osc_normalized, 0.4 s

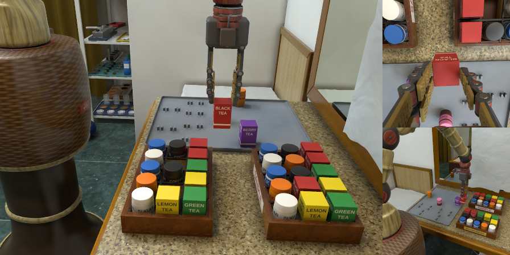R 629 -128 177, 0 1 -100, -99 -11 -1, 41. Base. Camera 658 -889 459, -12 89 -44, 99 15 2

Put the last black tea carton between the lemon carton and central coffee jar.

[-0.226, -0.576, -0.002, -0.014, -0.009, -0.014, 0.41, 0.000, 0.000, 0.000]
